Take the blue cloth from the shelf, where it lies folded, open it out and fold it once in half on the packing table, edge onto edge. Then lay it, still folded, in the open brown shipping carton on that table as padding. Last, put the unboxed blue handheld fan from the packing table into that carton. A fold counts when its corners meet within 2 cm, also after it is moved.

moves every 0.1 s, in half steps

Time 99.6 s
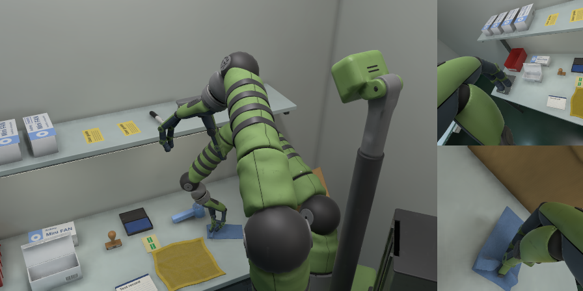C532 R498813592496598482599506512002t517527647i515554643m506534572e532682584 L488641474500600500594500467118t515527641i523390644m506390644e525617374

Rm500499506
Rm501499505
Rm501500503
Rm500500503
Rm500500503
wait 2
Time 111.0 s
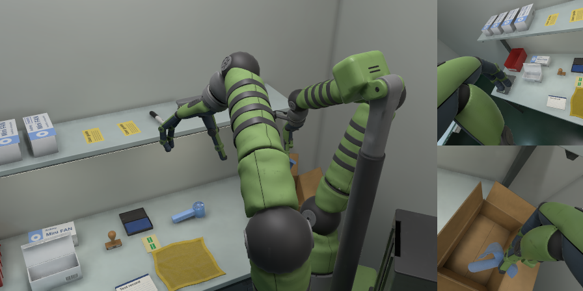C532 R567727595501595468500532595000t516535646i515549645m506536568e609621515 L488641474500600500594500467118t515527641i523390644m506390644e525617374

R503610480
R500610480497500498500
R500610480497500498500
R500610480497500498500
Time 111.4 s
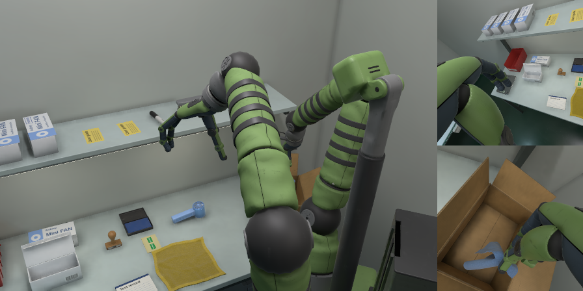C532 R567747592503594465501535594000t516535646i515549645m506536568e600620525 L488641474500600500594500467118t515527641i523390644m506390644e525617374

R500608480497500498500
R500604480497500498500
R500588483497500498500
R501568486
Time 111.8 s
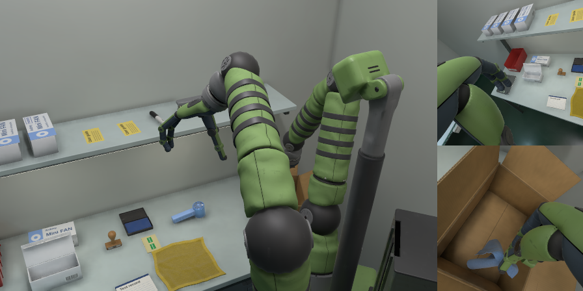C532 R567765589505593463501537593000t516535646i515549645m506536568e590623539 L488641474500600500594500467118t515527641i523390644m506390644e525617374

R500540490
R500518493
R501504496500500500500
hold
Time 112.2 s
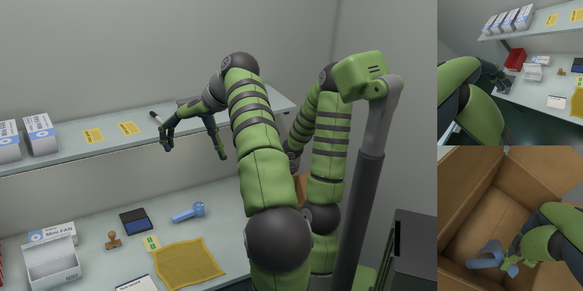C532 R567770587505593463501537593000t516535646i515549645m506536568e586625544 L488641474500600500594500467118t515527641i523390644m506390644e525617374

hold
hold
hold
hold
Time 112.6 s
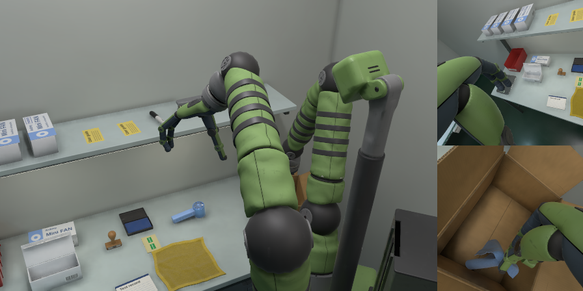C532 R567770587505593463501537593000t516535646i515549645m506536568e586625544 L488641474500600500594500467118t515527641i523390644m506390644e525617374

hold
hold
hold
hold
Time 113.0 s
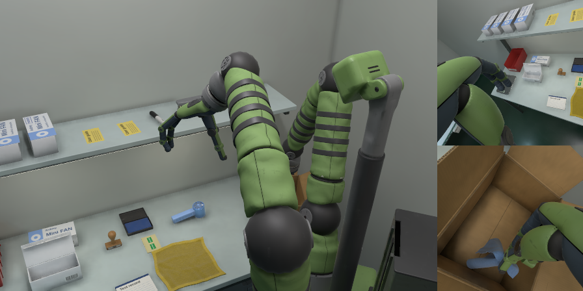C532 R567770587505593463501537593000t516535646i515549645m506536568e586625544 L488641474500600500594500467118t515527641i523390644m506390644e525617374

hold
hold
hold
hold
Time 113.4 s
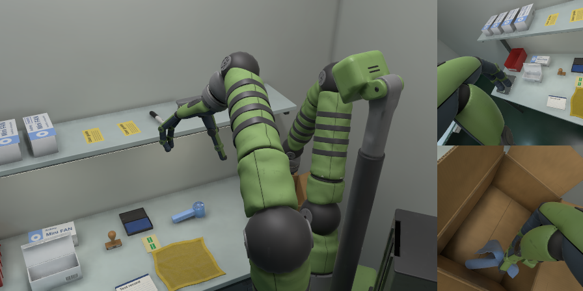C532 R567770587505593463501537593000t516535646i515549645m506536568e586625544 L488641474500600500594500467118t515527641i523390644m506390644e525617374

hold
hold
hold
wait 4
R498476506502500501500
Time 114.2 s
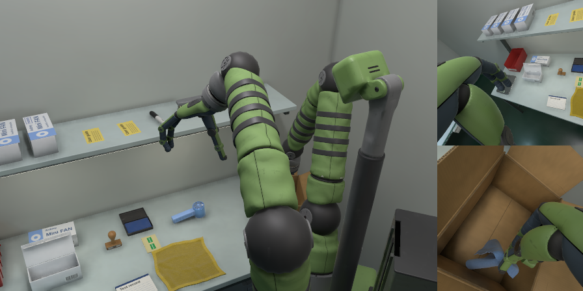C532 R567770587505593463501537593000t516535646i515549645m506536568e586625544 L488641474500600500594500467118t515527641i523390644m506390644e525617374

R496452515
R495418524503500502500
R492396527505500504500
R491376528505500504500
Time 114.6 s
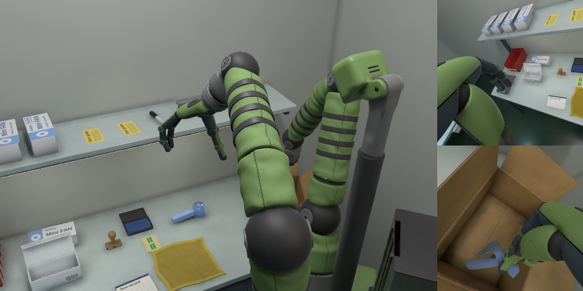C532 R566759591504593464501536593000t516535646i515549645m506536568e592622535 L488641474500600500594500467118t515527641i523390644m506390644e525617374

R493368522505500504500
R496364515503500502500
R498362506503500502500
R500360503503500502500
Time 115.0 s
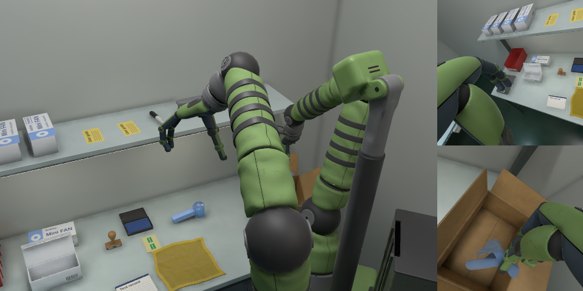C532 R565737595502594467501533594000t516535646i515549645m506536568e603620520 L488641474500600500594500467118t515527641i523390644m506390644e525617374

R500360500505500504500
R497362498
R486364495504502501500
R463378483506506499500
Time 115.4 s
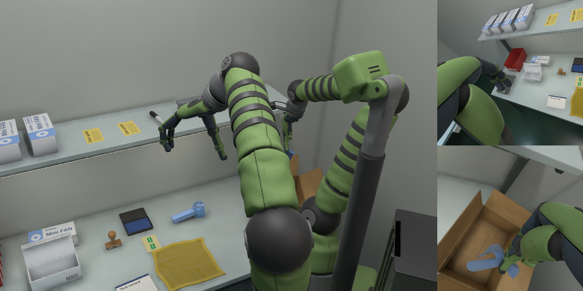C532 R564713595501595470500530595000t516535646i515549645m506536568e611621509 L488641474500600500594500467118t515527641i523390644m506390644e525617374

R436396469504512498500
R408428456505516496500
R389458448505518494500
R379482442503520492500
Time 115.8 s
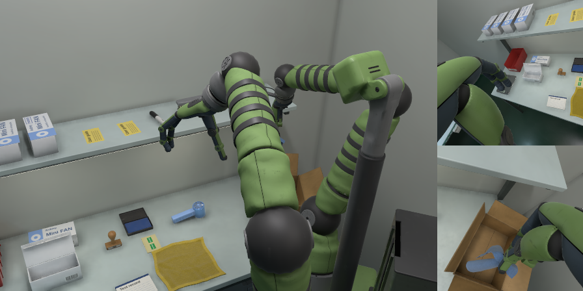C532 R551699589500596473509527596000t516535646i515549645m506536568e610620506 L488641474500600500594500467118t515527641i523390644m506390644e525617374

R375492440503520492500
R375496440503522492500
R375500440505522494500
R377512441503522492500
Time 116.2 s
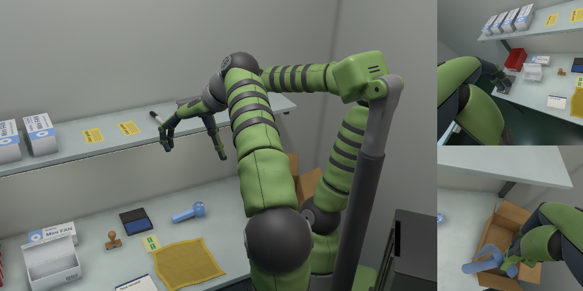C532 R530698579502597475522524595000t516535646i515549645m506536568e601619513 L488641474500600500594500467118t515527641i523390644m506390644e525617374

R381530446503520490500
R396560455502520487500
R412588467502518484500
R439612482500514483500
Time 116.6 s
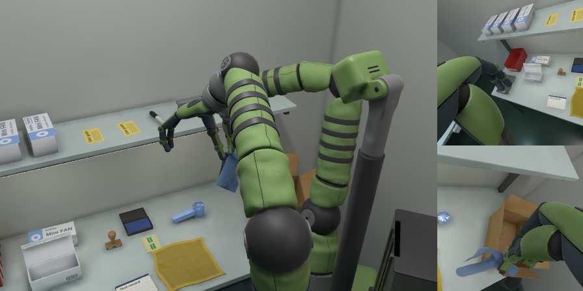C532 R511707571507597476535520592000t516535646i515549645m506536568e587619529 L488641474500600500594500467118t515527641i523390644m506390644e525617374

R460626493499510482500
R476632499499508482500
R482634504499506482500
R485630506498506479500
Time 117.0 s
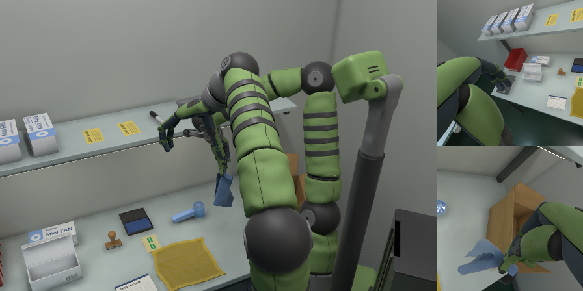C532 R506729571516595475542516589000t516535646i515549645m506536568e571626547 L488641474500600500594500467118t515527641i523390644m506390644e525617374

R488626509498504476500
R490618510496502472500
R490610510494502471500
R492604511494502468500
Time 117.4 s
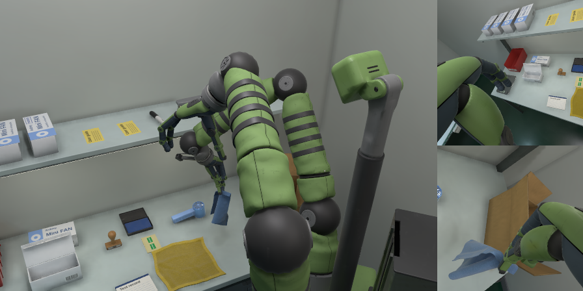C532 R504750573531591472546511588000t516535646i515549645m506536568e553638561 L488641474500600500594500467118t515527641i523390644m506390644e525617374

R492596511494500468500
R493582510493500472500
R495564506496500479500
R498538503497500488500
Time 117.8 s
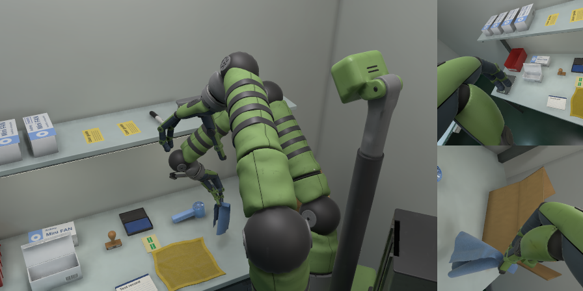C532 R504764575546583468548507588000t516535646i515549645m506536568e539652569 L488641474500600500594500467118t515527641i523390644m506390644e525617374

hold
hold
hold
hold
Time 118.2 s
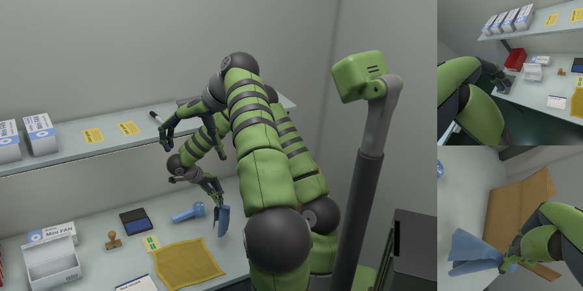C532 R504767575548582468548506588000t516535646i515549645m506536568e537654570 L488641474500600500594500467118t515527641i523390644m506390644e525617374

hold
hold
hold
hold
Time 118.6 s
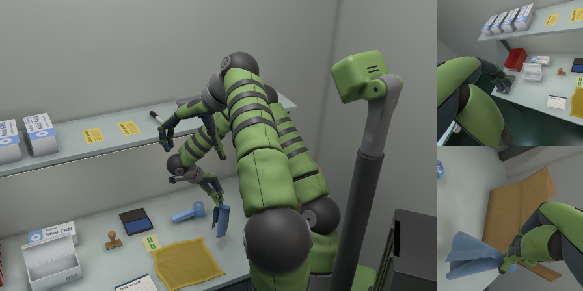C532 R504767575548582468548506588000t516535646i515549645m506536568e537654570 L488641474500600500594500467118t515527641i523390644m506390644e525617374

hold
hold
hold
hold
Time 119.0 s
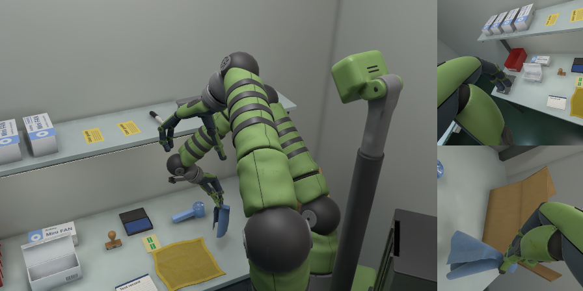C532 R504767575548582468548506588000t516535646i515549645m506536568e537654570 L488641474500600500594500467118t515527641i523390644m506390644e525617374

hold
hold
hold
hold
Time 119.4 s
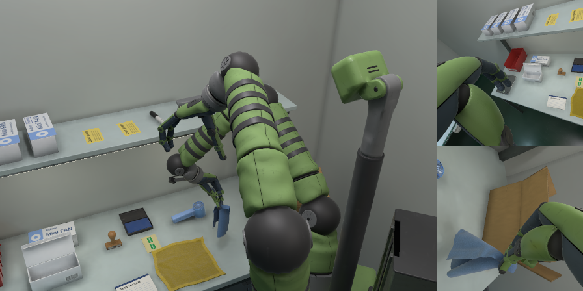C532 R504767575548582468548506588000t516535646i515549645m506536568e537654570 L488641474500600500594500467118t515527641i523390644m506390644e525617374

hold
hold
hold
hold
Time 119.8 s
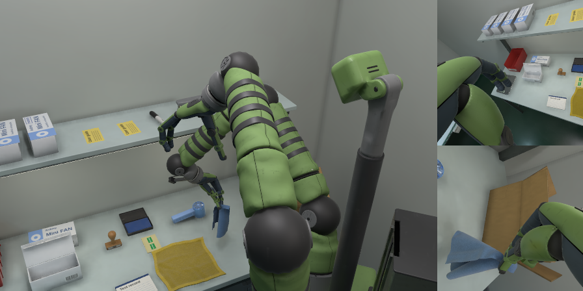C532 R504767575548582468548506588000t516535646i515549645m506536568e537654570 L488641474500600500594500467118t515527641i523390644m506390644e525617374

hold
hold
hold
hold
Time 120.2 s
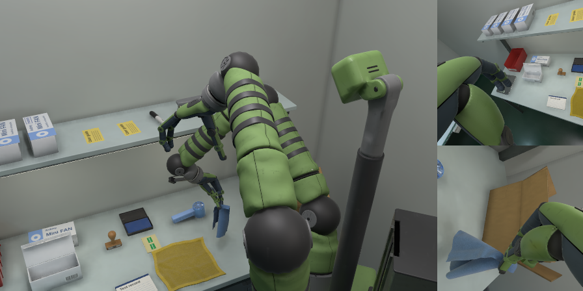C532 R504767575548582468548506588000t516535646i515549645m506536568e537654570 L488641474500600500594500467118t515527641i523390644m506390644e525617374

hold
R511502496500492500500
R522504491499484502500
R534506485498476503500e523484500
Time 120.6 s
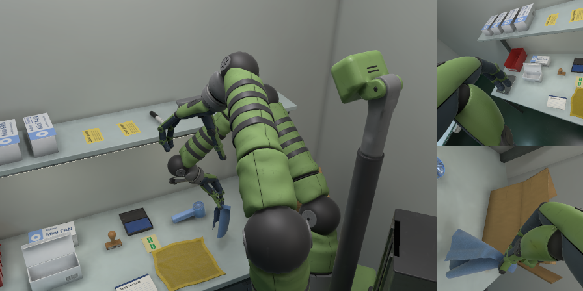C532 R505767574549582470545506589000t516535646i515549645m506536568e537654569 L488641474500600500594500467118t515527641i523390644m506390644e525617374

R540506483496470505500
R544508481496466505500
R546510482496466505500
R541516488496468505500
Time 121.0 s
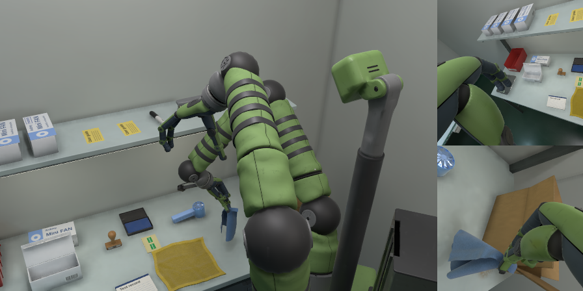C532 R512769572552583477527509596000t516535646i515549645m506536568e542650569 L488641474500600500594500467118t515527641i523390644m506390644e525617374

R535526496494470505500
R520540513492480507500
R504552528491490508500
R492558541491498508500
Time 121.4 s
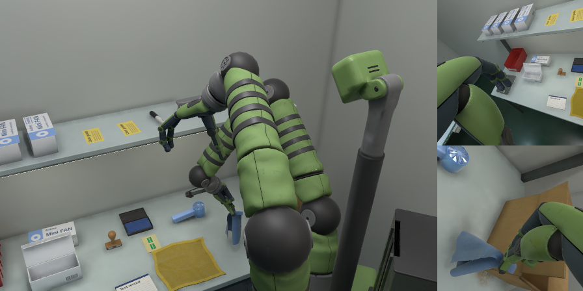C532 R516775574552583481514514598000t516535646i515549645m506536568e545650570 L488641474500600500594500467118t515527641i523390644m506390644e525617374

R485558546491500508500
R483556547491502508500e497546538
R481556548493504510500
R481556548493504510500
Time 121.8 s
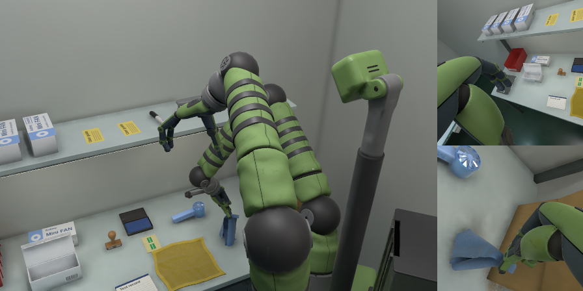C532 R513785582548584476514520597000t516535646i515549645m506536568e544657576 L488641474500600500594500467118t515527641i523390644m506390644e525617374

R479554549493504510500
R480552547493504510500
R480550547493504512500
R480548547493504512500
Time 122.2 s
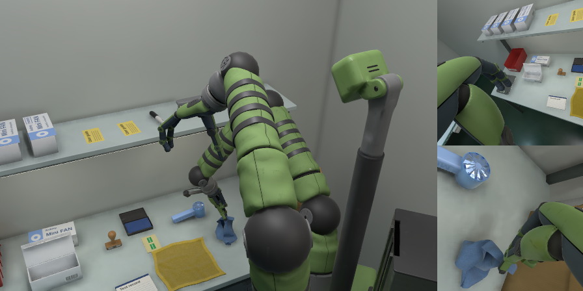C532 R509795590542586470515526596000t516535646i515549645m506536568e543665581 L488641474500600500594500467118t515527641i523390644m506390644e525617374

R480546547493504512500
R481546546493504512500
R481544546493502512500
R482544544493502512500e511546526
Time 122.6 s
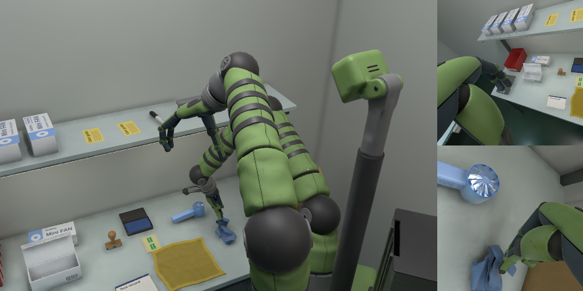C532 R505804598536587466515531594000t516535646i515549645m506536568e543672585 L488641474500600500594500467118t515527641i523390644m506390644e525617374

R482542544493502512500
R481540538493504512500
R485532534494504511500
R490522523
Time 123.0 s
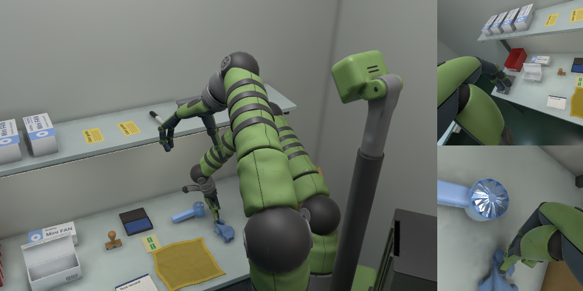C532 R501811605529587461515536592000t516535646i515549645m506536568e545680589 L488641474500600500594500467118t515527641i523390644m506390644e525617374

hold
hold
hold
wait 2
Lm500501500
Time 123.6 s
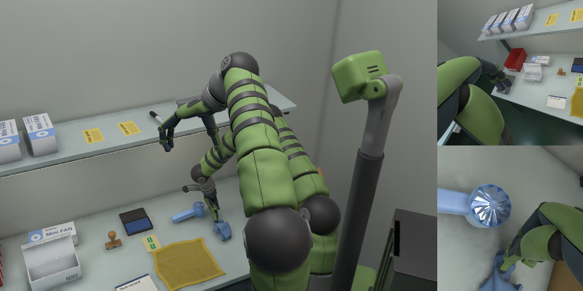C532 R500812607528588461514537592000t516535646i515549645m506536568e545682590 L488641474500600500594500467118t515527641i523390644m506390644e525617374

Li497500500m499515500
Li495500500m498550484
Li493500500m500571452
Lm501556445
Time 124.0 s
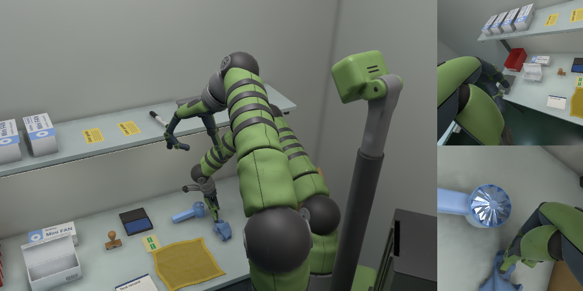C532 R500812607528588461514537592000t516535646i515549645m506536568e545682590 L488641474500600500594500467091t515528641i517390644m505454613e525617374

Li497500500
Lm501505485
Lm501502491
Lm501501494
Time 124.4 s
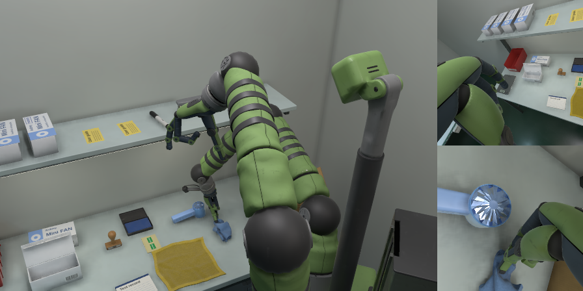C532 R500812607528588461514537592000t516535646i515549645m506536568e545682590 L488641474500600500594500467085t515528641i515390644m507466584e525617374

L502508501502502501500t500494502i500506500
L500522510503504502500t500489502i500511500
L499542522506508502500i500512500
L499558532506512502500t500492503i500512500
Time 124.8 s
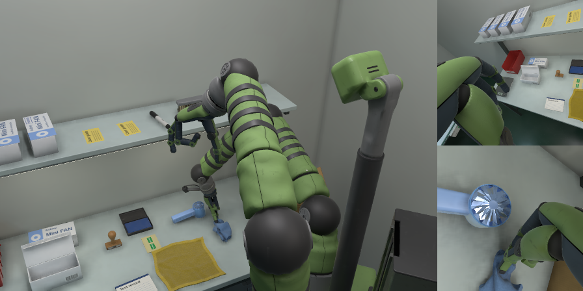C532 R500812607528588461514537592000t516535646i515549645m506536568e545682590 L488646477499600502593501464068t515517643i515401644m507467581e525617374

L497572540509516502500t500490501i500512500
L495584546510518503500t500490500i500512500
L495594554513520502500t500495498i500512500
L494602558515522504500t500498499i500512500
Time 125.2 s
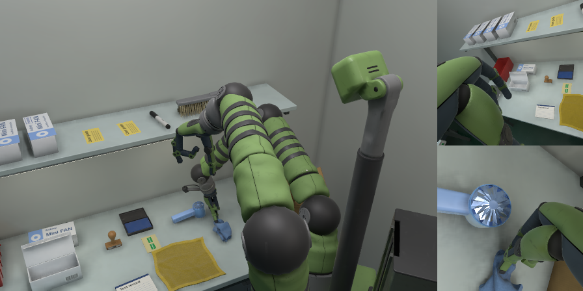C532 R500812607528588461514537592000t516535646i515549645m506536568e545682590 L487661486498600507589505455055t515511646i515417644m507467581e524618374

L496608562516522502500t500499497i500512500
L495612564516524502500t500491499i500512500
L497614565516524502500t500491501i500512500
L497614565517524500500t500488502i500511500
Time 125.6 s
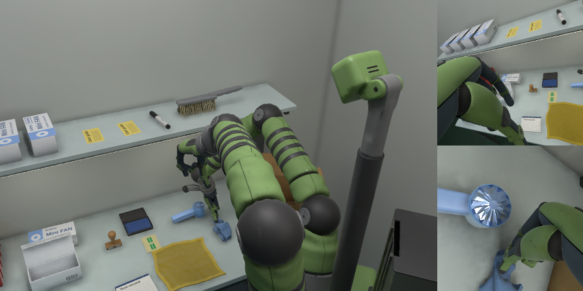C532 R500812607528588461514537592000t516535646i515549645m506536568e545682590 L485680498498599516582511443038t515502644i515432644m507467581e523617378

L497614565516524499500t500488502i500505500
L495614566517524498500t500488502i500504500
L494614568517524498500t499488501
L494614568517524498500t499488501m500501500
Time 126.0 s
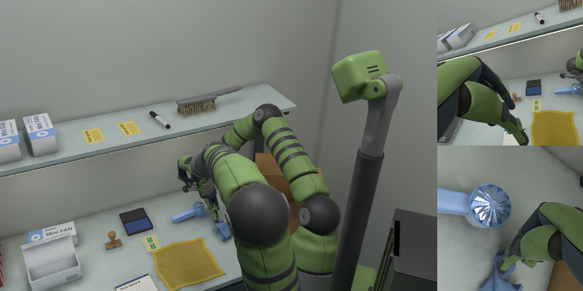C532 R500812607528588461514537592000t516535646i515549645m506536568e545681590 L484700511502597525573515434024t516490646i515437644m507465581e519617388

L496600559515520496500t499489500
L501578543512516497500t499499500i500504499m500501499
L500554530510512497500t498499500i499500500m500501500
L500540523507510498500
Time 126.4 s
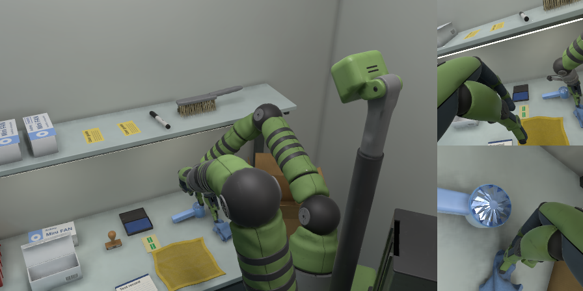C532 R500812607528588461514537592000t516535646i515549645m506536568e545681590 L484713519507595531567519428020t516487647i515439644m506465581e516618400

L499538522506508499500t498494500i500502499m500501498
L499538522506508499500t499498500i501499500m500501500
R501494496 L500542523506508499500t499495500i500499500
R502490494502502501500 L499544524507510498500t499498500i500501500m500502500
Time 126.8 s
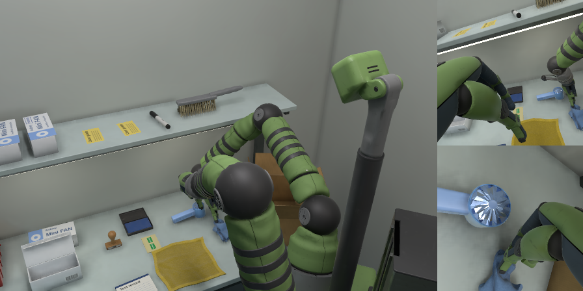C532 R500812607528588461514537592000t516535646i515549645m506536568e545681590 L484720523509594533563520425018t516484647i515438643m506465581e514620407

R503488492 L498546529508510496500t499497500i500503499m500501497
R505488494502504501500 L500546530508512496500t499497500i500499500m500502500
R507482490503506502500 L500556537509514494500t499496500i500502499m500502499
R512470487508510503500 L498572546510516493500t499498500i500498501m500502501e368576536
